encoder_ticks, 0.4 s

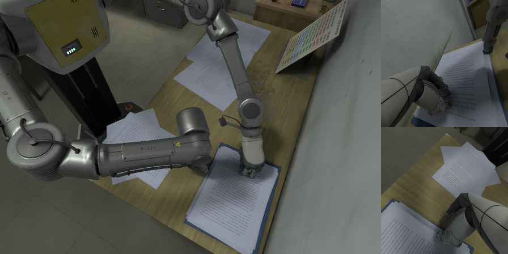R joints 77 35 -76 67 -94 81 41, 701 -88 61, 61 7 -79, -78 -9 -61, 14, tips 15 29 134, 16 72 135, 7 48 81, -11 43 72. L joints 92 22 -137 52 21 16 107, 821 17 24, 4 -4 -100, -71 70 -6, 8, tips 17 -38 134, 26 -63 135, 7 -63 135, -11 -44 71. Torso joints 637. Base. Camera 829 -322 761, -30 43 -85, 82 57 0
2927,2442,1178,2814,975,2964,2517,14,15,29,134,16,72,135,7,48,81,-11,43,72,3092,2301,489,2641,2283,2231,3271,8,17,-38,134,26,-63,135,7,-63,135,-11,-44,71,637,0,0,2048

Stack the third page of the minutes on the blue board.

2929,2441,1179,2813,975,2966,2518,14,16,29,134,16,72,135,7,47,81,-11,43,72,3091,2302,490,2642,2283,2230,3270,10,17,-37,135,26,-63,135,7,-63,135,-11,-44,71,637,0,0,2048
